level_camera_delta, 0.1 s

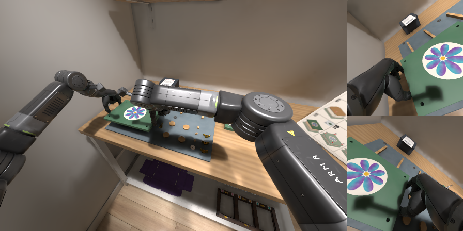R -74 369 411, -5 100 3, 34 -1 94, 39, tips 12 10 124, 14 84 125, 6 43 74, -10 40 66, -21 39 59. L -306 369 490, 6 100 -1, -32 1 -95, 39, tips 11 -10 124, 13 -83 125, 6 -44 73, -10 -40 65, -21 -39 58. Base. Head 0 30. Camera 434, 0 65 76, 100 0 0

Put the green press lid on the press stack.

R525467506500497501501t511499501i504500501m500500500r500500499l500500500 L538468501500500499484t505497500i502503500m500500497r500500497l500500498 B500500500
